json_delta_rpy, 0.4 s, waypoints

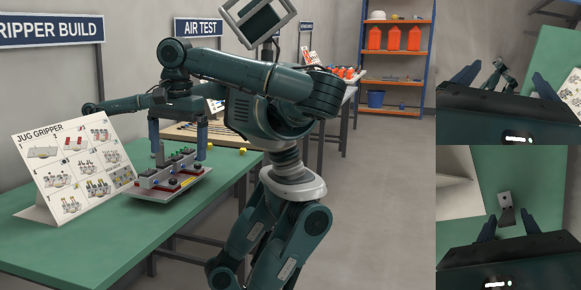R 601 -462 45, 12 19 -97, 81 -59 -1, 52. L 381 383 316, 0 0 -100, 71 -71 0, 110. Base. Camera 532 1264 578, -25 -93 -27, -96 26 0

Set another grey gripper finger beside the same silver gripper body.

{"right": {"position": {"x": -0.1, "y": -0.2, "z": -0.5}, "grip": 0.09}}
